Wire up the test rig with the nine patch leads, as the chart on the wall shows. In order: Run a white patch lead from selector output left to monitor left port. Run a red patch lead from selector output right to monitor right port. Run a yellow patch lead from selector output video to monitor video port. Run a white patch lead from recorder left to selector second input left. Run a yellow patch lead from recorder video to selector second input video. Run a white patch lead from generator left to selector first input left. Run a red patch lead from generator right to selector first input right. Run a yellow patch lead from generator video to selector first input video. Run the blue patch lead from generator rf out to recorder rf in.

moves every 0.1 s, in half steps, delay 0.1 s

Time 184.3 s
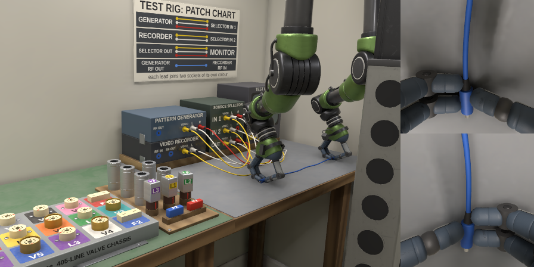C513 R635605615502600508435495575005t500489624i512511627m488511628e632511547 L554605544491600499568506427005t500511624i512488627m488489628e556513480

R501488496t500507498i500494499 L501490498i500506499
R501478496 L504480499
R499472496 L504474499t500493497i500508498m500508497
R493464498t500508497i500493497m500492496 L502464506502500499500i500508497
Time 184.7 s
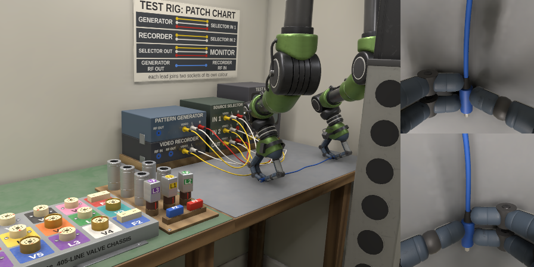C513 R635603615502600508435495575005t500489625i512511628m488511629e632511546 L554603544491600499568506426005t500510625i512489628m488488629e556513479

R482454503 L496454514506500500500t500492497m500509496
R480456508 L493454519508500500500t500493497i500507497m500508496
R485470507 Lt500495499i500505498m500506497
Rt500508496i500492497m500490496 Li500506497
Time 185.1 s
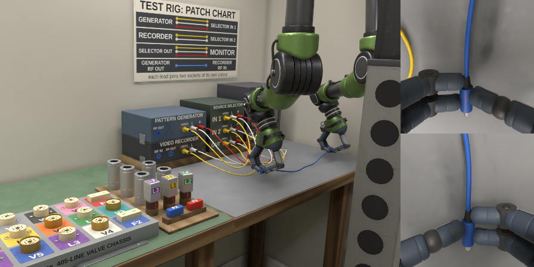C513 R632596615502600508434495575004t500490626i512511629m488511629e633511544 L553596546491600502568508427004t500510626i512489630m488488630e556513477

Lm500507496
Lt500494497
Rt500509495i500491496m500490495
R492496500501496502500 L497498497502504501500
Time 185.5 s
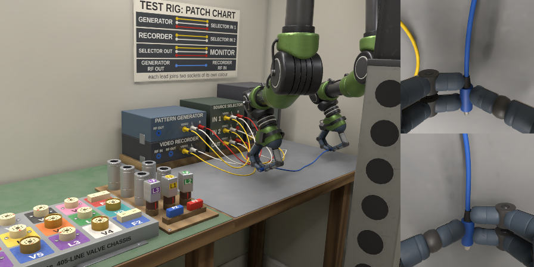C513 R632595616502600508434495575004t500489626i512511630m488511630e634511544 L553595547491600503568508427005t500510627i512489630m488488630e556513477

R451480511500480508500 L480490496509520503500
R405460519501460516500 L456484493518540505500
R369444515503444522500 L433476487524556509500
R356436500503436524500 L418474479522564512500
